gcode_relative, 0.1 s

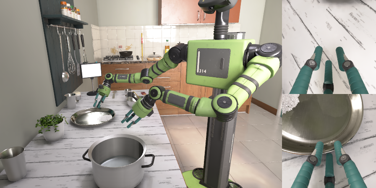R 328 -684 32, 68 16 -71, 69 -44 57, 24. L 426 -286 68, 28 -63 -73, -87 -48 8, 30. Camera 1009 345 475, -71 -64 -29, -67 74 -2

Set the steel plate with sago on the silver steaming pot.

T1 G91 G1 X0.4 Y0.8 Z-0.8
T2 G91 G1 X0.0 Y0.0 Z0.0 A0.0 B0.0 C0.0 S29.4
